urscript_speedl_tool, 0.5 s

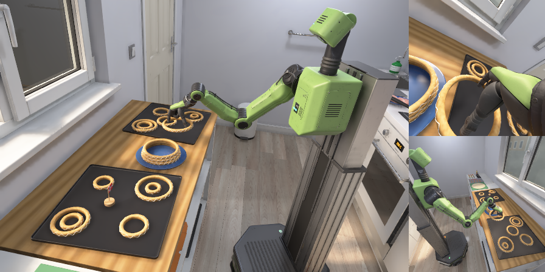R -96 663 1287, -1 100 0, -86 -1 51, 72, tips 17 -17 121, 15 97 126, 6 43 74, -10 40 66. Base. Camera 758, 4 49 87, 100 -7 0

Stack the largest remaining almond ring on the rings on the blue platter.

speedl(in_tool([0.183, -0.029, -0.007, -0.04, 0.02, -0.63]), a=5)
rq_move(27)
set_thumb([0.000, 0.000, 0.000])
set_index([0.000, 0.000, 0.000])
set_middle([0.000, 0.000, 0.000])
set_ring([0.000, 0.000, 0.000])
set_base([0.000, 0.000, 0.000])
